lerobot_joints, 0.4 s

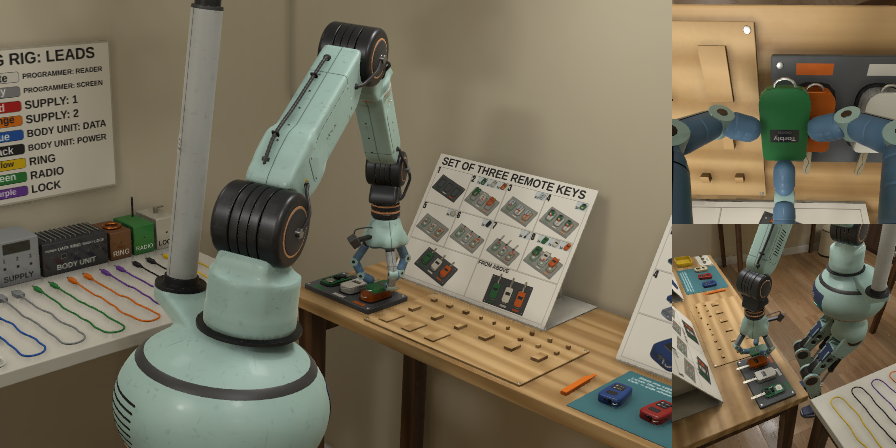R joints -42 42 96 -9 37 -30, 380 355 45, 1 -1 -100, 20 98 -1, 39, tips 0 -28 133, 24 14 133, -22 13 132. Torso joints 287. Base. Camera -509 -1327 770, 40 87 -30, 91 -41 2
{"j1.pos": -41.7, "j2.pos": 42.3, "j3.pos": 96.2, "j4.pos": -9.0, "j5.pos": 36.6, "j6.pos": -29.8, "grip.pos": 27, "thumb_x.pos": 0.0, "thumb_y.pos": -27.8, "thumb_z.pos": 133.0, "index_x.pos": 24.3, "index_y.pos": 14.4, "index_z.pos": 133.0, "middle_x.pos": -22.2, "middle_y.pos": 13.2, "middle_z.pos": 132.3, "t1.pos": 286.7, "forward.pos": 0.0, "left.pos": 0.0, "turn_left.pos": 0.0}

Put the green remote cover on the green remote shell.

{"j1.pos": -51.3, "j2.pos": 50.6, "j3.pos": 80.7, "j4.pos": -8.3, "j5.pos": 44.3, "j6.pos": -21.5, "grip.pos": 17, "thumb_x.pos": 0.0, "thumb_y.pos": -24.5, "thumb_z.pos": 131.1, "index_x.pos": 20.8, "index_y.pos": 9.8, "index_z.pos": 130.9, "middle_x.pos": -20.7, "middle_y.pos": 12.1, "middle_z.pos": 131.7, "t1.pos": 286.7, "forward.pos": 0.0, "left.pos": -0.1, "turn_left.pos": 0.0}
